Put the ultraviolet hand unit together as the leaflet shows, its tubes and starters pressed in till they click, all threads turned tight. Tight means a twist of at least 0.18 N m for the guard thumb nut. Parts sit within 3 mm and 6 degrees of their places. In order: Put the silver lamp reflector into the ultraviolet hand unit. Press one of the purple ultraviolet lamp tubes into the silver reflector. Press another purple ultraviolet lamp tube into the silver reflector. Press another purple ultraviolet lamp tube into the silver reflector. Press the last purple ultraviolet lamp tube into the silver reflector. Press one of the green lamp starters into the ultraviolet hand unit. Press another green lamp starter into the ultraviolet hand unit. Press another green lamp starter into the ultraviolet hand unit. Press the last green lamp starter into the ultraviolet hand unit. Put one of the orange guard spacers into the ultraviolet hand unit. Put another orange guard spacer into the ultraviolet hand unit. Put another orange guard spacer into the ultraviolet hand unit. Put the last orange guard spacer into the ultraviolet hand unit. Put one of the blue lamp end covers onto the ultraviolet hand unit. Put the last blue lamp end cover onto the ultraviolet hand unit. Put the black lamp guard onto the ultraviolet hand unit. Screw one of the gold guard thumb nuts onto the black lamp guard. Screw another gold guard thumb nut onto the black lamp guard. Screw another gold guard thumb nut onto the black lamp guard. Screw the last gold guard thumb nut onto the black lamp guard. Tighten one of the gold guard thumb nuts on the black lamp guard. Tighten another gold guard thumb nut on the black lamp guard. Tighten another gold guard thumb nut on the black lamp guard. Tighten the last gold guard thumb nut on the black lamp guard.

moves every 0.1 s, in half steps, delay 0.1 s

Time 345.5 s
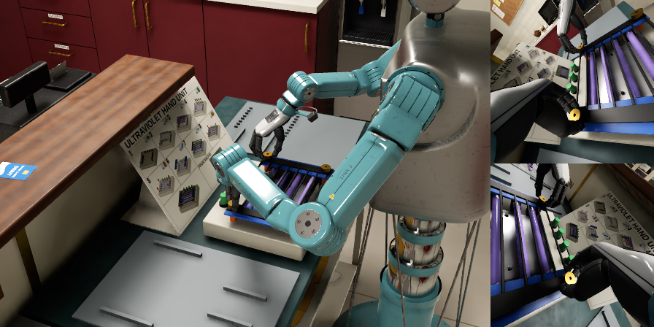C534 R514737614501600501407501464023t516528624i525565625m506568625e598700657 L489737556500600499526499404024t515472624i524433625m507433625e532692476

R497498503498384501500 L500498500501384502500
R497500503498384500500 L500500500501384502500m500502500
R498500501498382500500 L498502500500382502500
R498498500496404499500i499500500m500499500 L498500500500402502500i500502500m500499500
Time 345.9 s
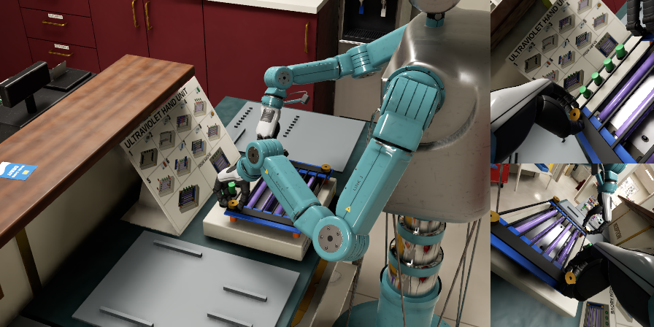C534 R514737614500600501464501407023t516528624i525565625m506567625e588688663 L489737557501600500589499454024t515472624i524433625m507433625e546705482

R498498500498450500500t500506499i499497500m500497499 L502500500500448502500t500494499i499504499m500502499
R500500500500508500500t501516496i498492498m500492497 L502500500500508502500t501483495i499509497m499507497
R500502500502568500500t502525491i498487496m500488495 L500500500498568501500t502476491i498512496m499512496
R500502498502606500500t502522492i498489496m500491496e578540535 L500500498498606500500t502478492
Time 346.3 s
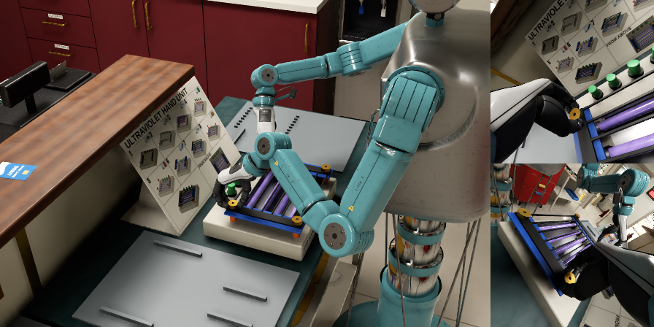C534 R514737614500600500485500401019t515530624i524564625m506564624e580684659 L489737557500600500597500474019t515468623i524435625m506434624e551710492

R502500499500618502500t503520493m500491497e584556512 L499500498500618500500t502477491i498512496m500511496
R500500498498618501500t503517495i499490497m500492498 L498500500502618499500e438436440
R500500498500616502500t503516495i499491498m500493498e553560465 L498498500502616499500t502479492i499511497m500510496
R500500498500618502500t503514496i499492498m500494498 L498500500500618498500t501481493i499510497m500509496
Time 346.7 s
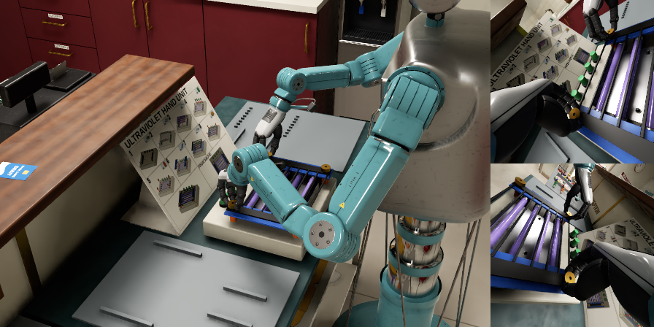C534 R514737614501600500417501444018t514531624i524564625m506564625e595694662 L489737556500600499546499411017t516468623i523436624m506435624e540698476

R500500498500620502500t503512497i498494498m499495498 L498500500500620500500t501482494i499509498m500508497
R500500498500622500500t503510497m499496498 L500500502502622500500t501483495
R500500500500624500500t503509498e475534397 L500500502502624499500t501484495i498508498m500507498
R500500500502610500500t502506499i500496499m500497499 L500498502500608498500t500489497i499505499m500505499
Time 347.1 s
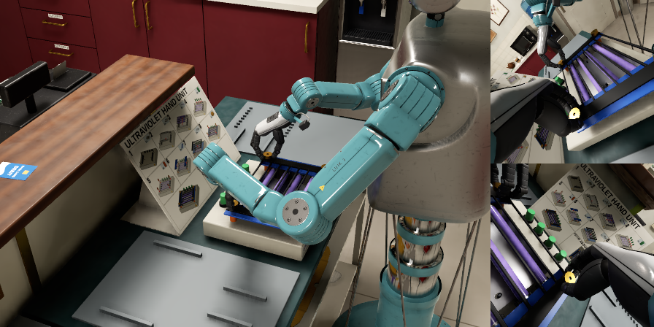C534 R514737614500600499404500526019t515531624i524565625m506565625e599706647 L488737556500600500463499407018t516468624i524436625m506435624e526690482

R500500500502564500500t500501500i500499500m500499500 L501498502500562500500t500497499i500501500m500501500
R502498500502506499500t499500500i500501500m500501500 L502498500500506502500t500500499i500499500m500499500
R502498500502444499500t500499500i500501500m500502500e515488557 L504498501500444502500t500501500i500498500
R502498500502400500500t500498500i500502500m500502500 L502498500500400500500m500499499e553528424
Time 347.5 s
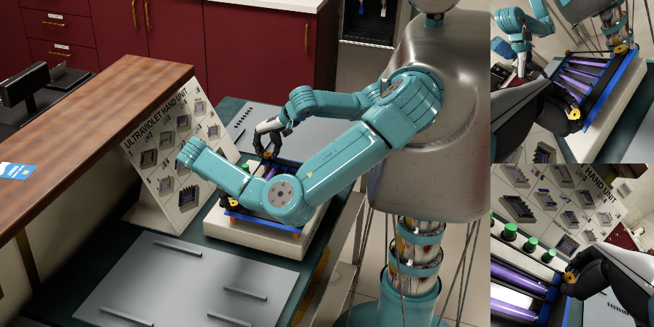C534 R514737614500600500416500554021t514529624i524566625m506565625e595708635 L488737556500600500437500422021t515470624i524435625m505434625e520686492

R502498500500378500500 L502498499500380500500t501499500
R502498500498374500500i500501500 L502498499500376500500i500501500
R500498502498378500500 L500498500502378500500m500501500e562532453
R500500502498382500500 L500498502501380502500
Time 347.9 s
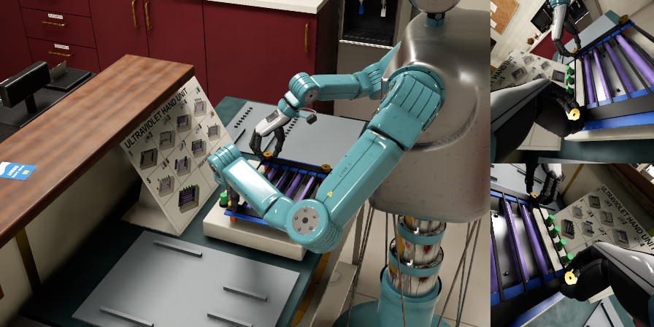C534 R514737614500600501404501473025t514527624i524567625m506567625e599701655 L489737556500600498516498401022t516470624i524434625m505432624e531691477

R498498501498384500500 L500500502501384502500m500502500
R498498501498384500500m501499500 L500498502501386502500i500501499
R498500501498384500500 L500502500502384500500t500499499
R498500500498388500500t501502500i500498500m501499500 L500504500500386500500t500499500i499501500m501500501
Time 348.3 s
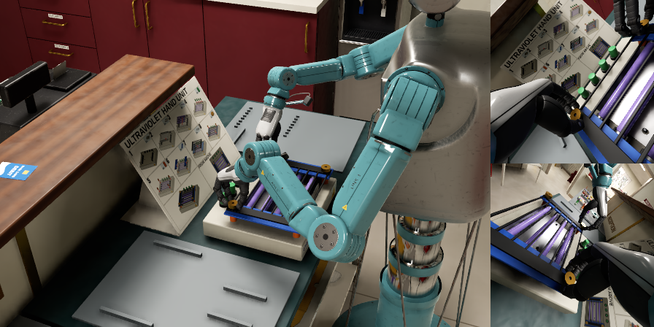C534 R514737614500600501455501411025t514527624i524567625m506567625e590689664 L489737557500600500583500445022t516471624i524434625m505434624e543702479

R499500498498424500500t501503500m500499500 L500502500500424500500t501487497i498507499m501504499
R498498500498476500500t501512497i499494498m499495498 L501502502498476501500t503475492i498512497m500510496
R500500500500540500500t502521493i498491497m499491496 L500502500498540501500t504470488i498514495m499513494
R500502498502590500500t502522492i498491497m500490496 L498502500498590500500t503479493i499510497m499509497
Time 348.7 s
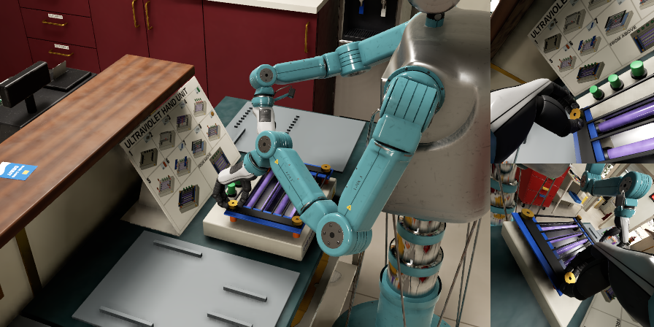C534 R514737614500600500492500400019t516530624i524564625m506565624e579684658 L489737557500600500598500481018t515468624i524436625m506435624e549709492

R500500498500614502500t501516495i499494499m500493498e585548524 L499502498500614498500t502482494i499508498m500507498
R500500498500618502500t502519494i499492498m500491497e579560498 L500500498500620498500
R499500498500618500500t502518494 L500502500500620498500t502483494m500506498
R499500498500618500500 L498502500500618498500t501486495i499507498m500505498e439448490
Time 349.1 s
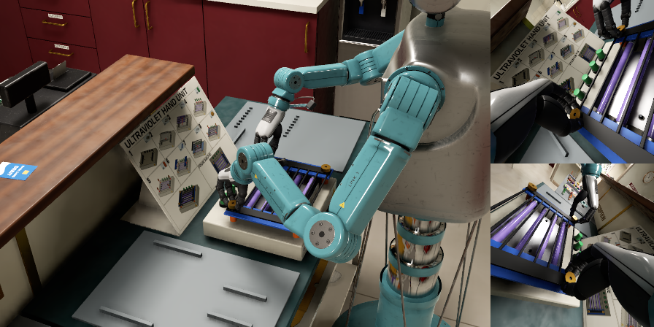C534 R514737614500600501423501436018t515531624i523563625m506565624e594693662 L489737556500600499555499417018t516468624i524436625m506435625e540698476

R498500500500620502500t502516495i499493498m499492497 L498502500500618498500t501487496i499506498
R498500500500622502500t502515496i499494499m499492498 L498502500500620498500t501488496m500504498
R500500500500624500500t502514496m500493498 L500500502500622498500
R500500502502622500500t502512496i499495498m500494498e470528392 L500500502502622499500t501489497i499505499
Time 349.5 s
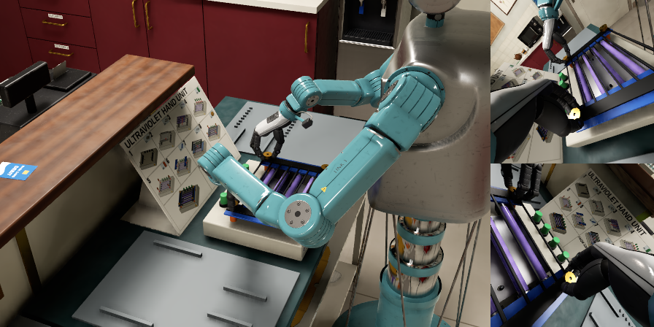C534 R514737614500600499401500516018t515531624i524563625m506565625e599704650 L489737556500600499474499403019t516469624i524436625m506435624e527689479

R500500502502588500500t501506499i500498499m500497499 L501500502502588500500t500495499i500502500m500502500
Rt499500500i500500499m499500500 L501500502500538500500t500499500i500499500m500500501
R502498500502474499500t500499500i500501500m500501500 L502500500498474501500t500501500i500499500m500499500
R501498502502418499500t500499499i500502500m500502499 L502498500498418501500i500498500m500498500
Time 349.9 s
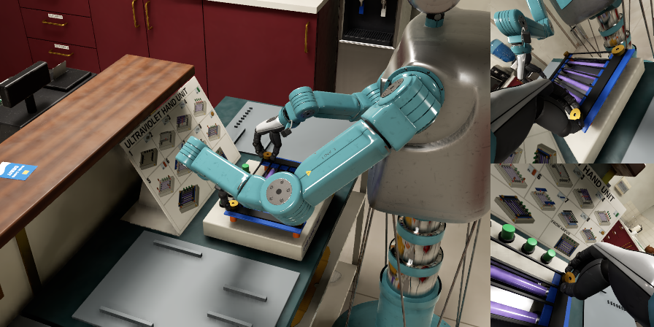C534 R514737614499600500420500559020t515530624i524564625m506566625e595708635 L488737556500600500433500426021t516471624i524435625m506434625e519685492

R502496500500386498500e524468608 L502498499500386500500i500499500
R502498500500378500500m500501500 L502498500502380500500
R502500500498380500500m500499500 L501498502502382500500e569538451
R501500502498380500500 L501498502502384500500m500501500e574554481
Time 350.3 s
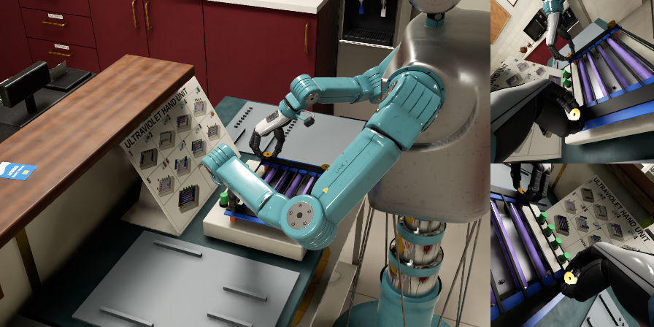C534 R514737614500600501401500486023t516529623i524566625m506567624e599703653 L489737556500600499504499400023t515471624i524434625m506433625e528689477

R500498502498382500500m500499500 L500500500502382500500m500502500
R498498501498384500500e447450522 L498500500500384502500
R498500500499386498500 L498500500500384502500i500501500
R500502500499384498500 L500502502500382502500m500501499
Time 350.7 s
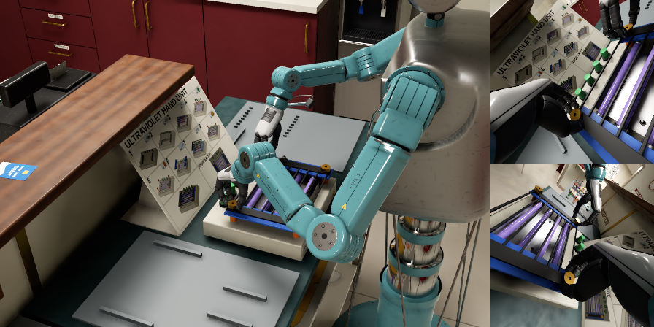C534 R514737614500600501444501417023t515528623i524566625m506566625e592691664 L489737557501600500576499435023t515471624i524434625m506434625e542700478

R498500500498398500500 L500502500500398502500m500502499
R498498500498442501500 L502502500500442502500
R500498500498480500500 L502502499498480500500m500501500
R500500500500498500500
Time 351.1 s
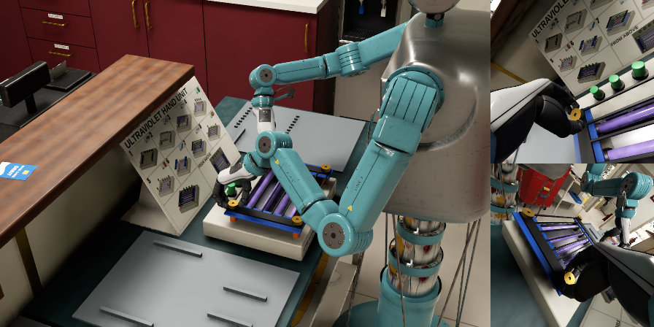C534 R514737614500600500497500400023t515528623i524566625m506566625e579684658 L489737557500600501599501487022t515471624i524434625m506435624e550710493

L500500500m500499500
R500500500t500497501m500500501 Lm501499501
Rt500501500 Lt501492498i499504499m500503499
R500500500500506500500t501516495i499493498m500493497 L500502500500506500500t501488497i499506499m500505499
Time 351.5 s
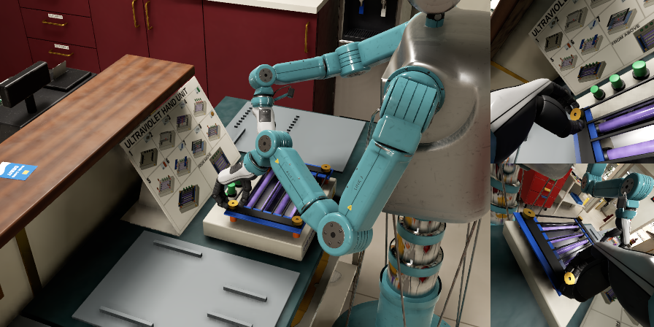C534 R514737614500600500497500400024t515527624i524566625m506566625e578684658 L489737557500600500599500487022t515471624i524434625m506434625e550710493

R500502500500542500500t503531489i498486496m500486494 L500502500500542500500t501488497i499507498m500505498
R500502500500588500500t504533486i498484495m499484493 L500500500500588500500t501486496i499507498m500505498
R502500499500612500500t503530488m499485494e581542530 L500500500500614500500t502485496i499508498m500506498
R501500496500618500500t503527489i498487496m499486495e578554502 L500500500500618500500t502484495
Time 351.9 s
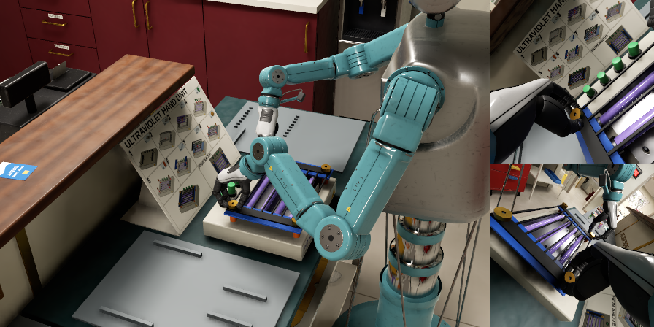C534 R514737615500600501458501409016t515532623i524563624m505564624e585687662 L489737556500600499586500448019t515469624i524435625m506436624e547707485

R500500498500618500500t503523491i498489497m500488496 L500500500500616498500t502483494i499509497m500507497
R500500498500618502500t503520493i498492498m501491497 L500502500500616498500t502482494e439446488
R500502498500618502500t503515495i498494498m501493497 L500502500500618498500i499510497
R499500498500622502500t502511497i498495499m501494498 L502500500500620498500t501484495m500507498
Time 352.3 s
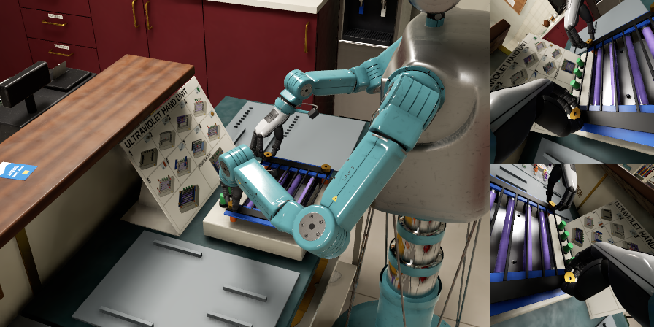C534 R514737614500600500404500471017t514532623i524563625m506565625e598698659 L488737556499600499519499402018t515468623i524435625m506436624e534693475

R499502498500624500500t502509498i499496499m500495498 L502500500500622498500
R500500500500624500500t502507498i499496499m500496499e470532392 L501500502500624498500t501485495i498509498m500507498
R502500500502592499500t501504499i500498499m500498499 L501500502500594498500t501493498i499504499m500503499
R502500500502544499500t500501500i500501500m500501500 Lt501500500i500499500m500500499
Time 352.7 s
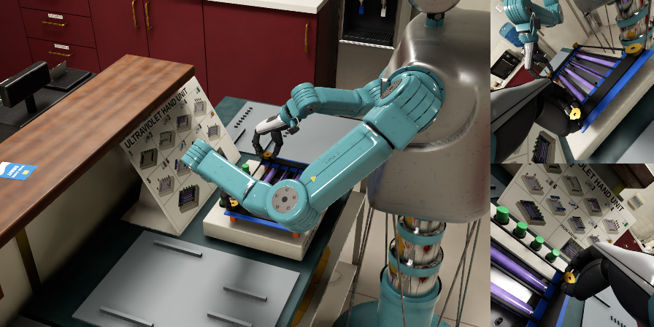C534 R514737614499600499415500553019t515530624i524564625m506565625e597708640 L488737556500600500438500421018t515469624i524435625m506436624e521687488

R502500500502480499500t500500499i500501500 L504498499500478500500t500501500m500499500
R502498500502422499500t500499500i500502500m500502500 L502498499500422502500i500498500m500498500
R502498500500388500500i500502500e525470604 L502498499500390502500
R502498500500380500500 L502498500502380500500i500499500
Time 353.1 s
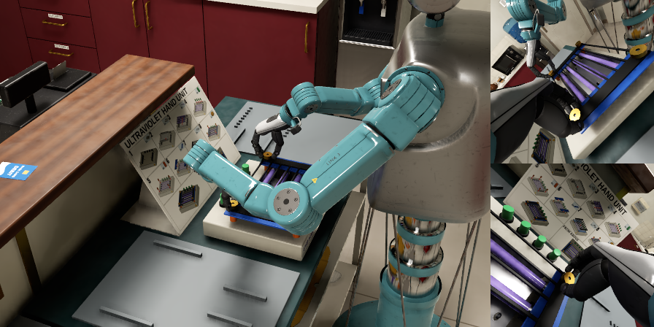C534 R514737614500600501405500530023t515529624i524566625m506567625e597707641 L489737556500600499459499409023t514471624i524434625m506434625e522687487

R500500502498380500500 L502498500502380500500i500501500e569536444
R500500500499380498500m500499500 L500498500502380500500e575554477
R500498502498382500500i500499500m500499500 L500498502501380502500t501499500
R499498504498384500500 L498496501501382502500m500502499
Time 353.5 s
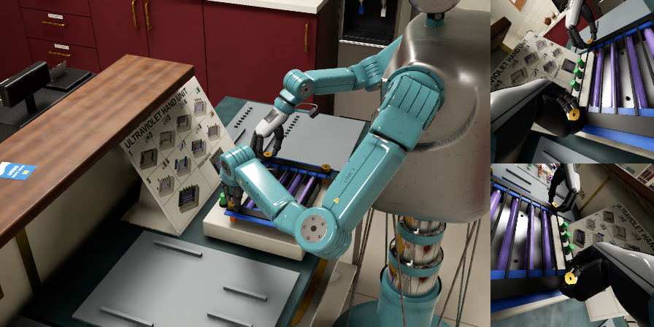C534 R514737614501600501414501448024t515528624i524567625m506567625e597697660 L489737556501600499541498409022t515471624i524434625m506432625e535695476

R497500503498386500500 L498496500501382502500e566566561
R498500500498384500500 L498500500501380504500m500503499
R498500500498396500500t500502500i500497500 L500500500501394504500t501494499i499503500
R499500498498438500500t501506499i499497500m500496499 L500498500501436504500t502483495i499508498m500507498
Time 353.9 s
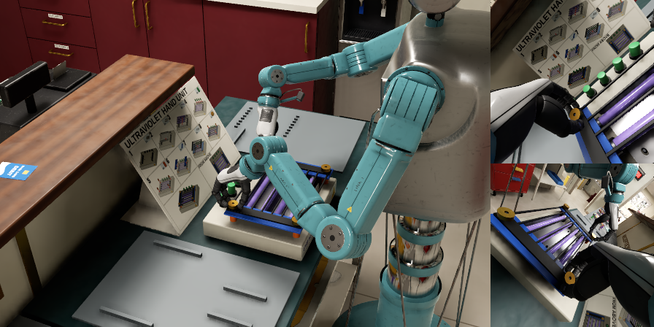C534 R514737614500600501479501402023t515528624i524566625m506567625e584686662 L489737557501600500595499468022t515471624i524434625m506433624e548708487

R500500498500494500500t502517495i498492498m500491497 L499498498500492502500t503474490i498513496m499512496
R502500499502558500500t503525491i498488496m500488495 L499498496500556502500t502478492i499511496m499511496
R502500499500600500500t503523492i499489496m500491496 L499498498500600500500t502480493
R503500497500618502500t503521493i499490497e585554516 L499498498502616500500t500479492m500511496
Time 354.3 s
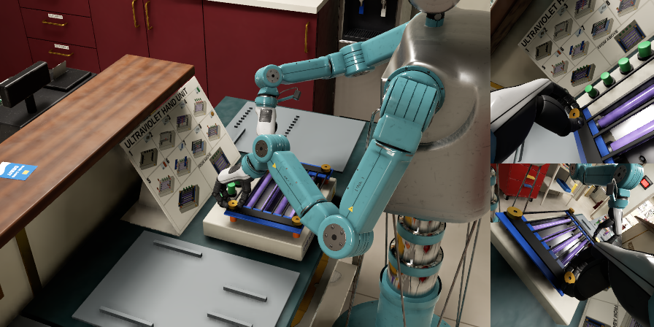C534 R514737614500600501470501405018t514531623i524564625m506564624e582685660 L489737557500600499591499459017t517467623i524436625m506434624e550709490

R502500499500620502500t504519494i499491497m499492497e577564489 L499498498502618500500t500481493i498509498m500510497
R500500498500618502500t504517495i498492498m499493498 L499498498502616500500t499482494i498508498m500509497
R500500498500618502500t504514496i499493498m500494498 L497498497502616499500t499484494i499507498m500508497
R500500498500622502500t504513496i499494498 L496498499502620499500t499485495
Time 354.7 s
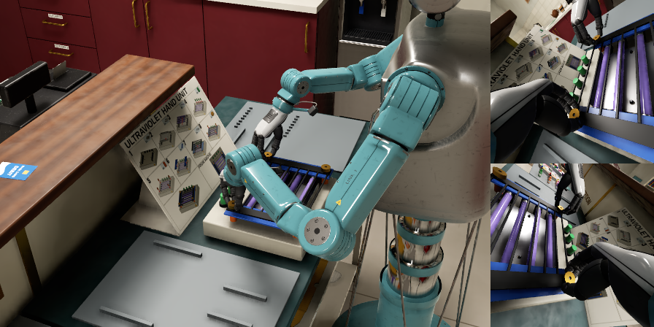C534 R514737614501600501409501458018t514531624i524564625m506564625e597696660 L489737556500600499531499405017t516467623i523436625m506434624e537696475

R500500498500624502500t504512496 L496498501502622499500t499486496i499506498m500507498e436474561
R500500498500626502500t504511497m500495498e483540397 L498498501502624500500t499487496
R499498498501618502500t502508498i499495499m500496499 L498498501502616500500t499490497i499504499m500505498
R500498498501574502500t500503500i500498500m500499500 L499498504500574500500t500496499i500501500m500502500
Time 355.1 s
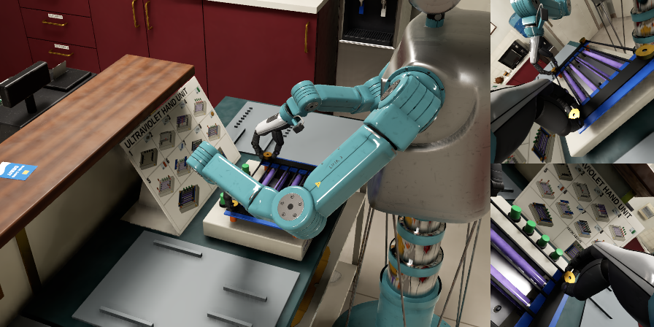C534 R514737614501600500410501543019t515531624i524565625m507564625e598707643 L489737556499600500448500415018t516468624i524437625m506434625e524689485

R500498498501520502500t499500500i500501500m500501500 L499498504500520500500t500500499i500499500m500499500
R500498500500456500500t500499500i500501500m500501500 L501496502500454500500t500501500i500499500m500498500
R500496502500406500500t500499500i500502500m500501500e523480592 L502496500500406500500i500499500
R501496502500384500500i500501500 L502496500500384500500i500499500
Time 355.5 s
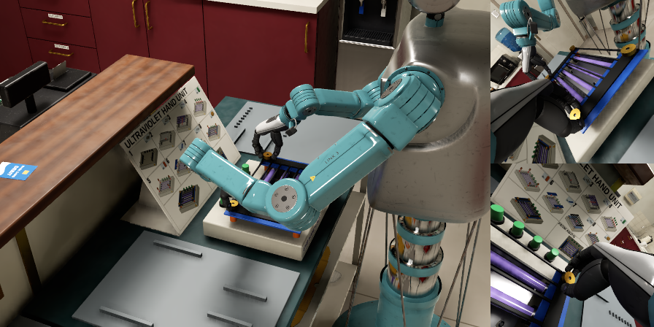C534 R514737614501600500409501542022t514529624i524566625m506566625e596708638 L489737556500600500449499414022t516471624i524435625m506433625e521688490

R502498500500382500500 L502498500500380500500
R500498500498382500500i500499499m500500499 L502500500502382500500m500501500
R500498502498382500500 L502500500502382500500m500502500e560538479
R500498502498384500500i500499500 L500500502502384500500
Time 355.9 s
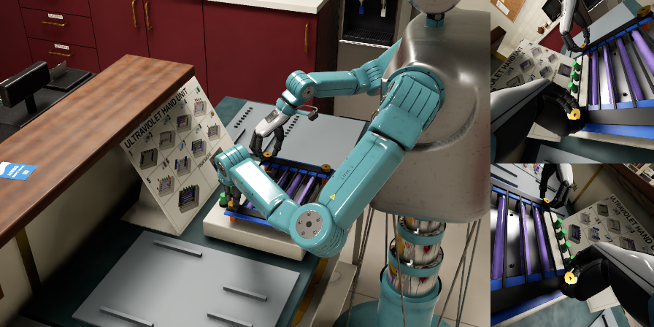C534 R514737614501600501409501459023t514529624i524566625m507568625e598699658 L489737556500600499531499405022t516470624i524434625m506432625e533692475

R498498501498386500500 L500500502502386500500
R496500501496386499500m500499500 L500500500500384500500t500499499m500502499
R496502501498384500500t501500500i499501500m500501500 L498504500500382500500t499500500i500499500m501500500
R500500500498412501500m500501501 L500504500500410500500t499501500
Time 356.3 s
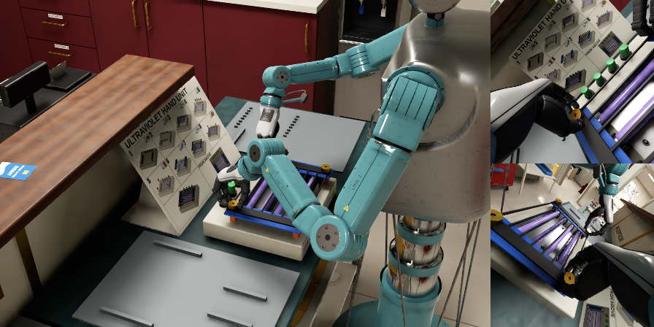C534 R514737614500600501468501405023t514529624i524566625m506567624e587688663 L489737557500600500591500458022t516470624i524434625m506434625e545704482

R500500498498458500500t502511497i499495499m500496499 Lt500489498i499505499m500504499
R500500498500520500500t503523493i499489498m499490497 L500502500496520499500t502477493i498511497m499510497
R500500498502578500500t504530488i498486496m499487495 L500502500498578501500t503471489i498515496m499513495
R501500496500610500500t503528489e582542534 L500502500498610500500t503474489i498512496
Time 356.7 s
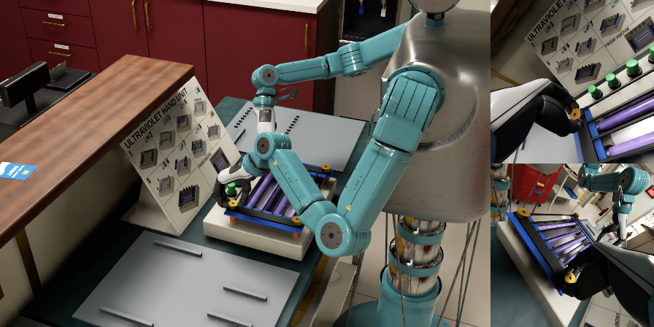C534 R514737615500600501482501402018t515532624i524564625m506565624e580685659 L489737557500600500596500472019t515469624i523435625m506436624e548709490

R501500496498618501500t503525490m500489496e581556507 L500502500500620500500t503476491m500510496
R499500498500618502500t502521493i499491497m500491497 L500502500500620498500t502480493i499510497m500508497
R499500498500618502500t502519494i499492498m500492498 L498500500500616498500t502481494i500509498e439442479
R499500498500618502500t502515495i499494498m500494498 L498502500500616498500t501483495i500508498m500506498
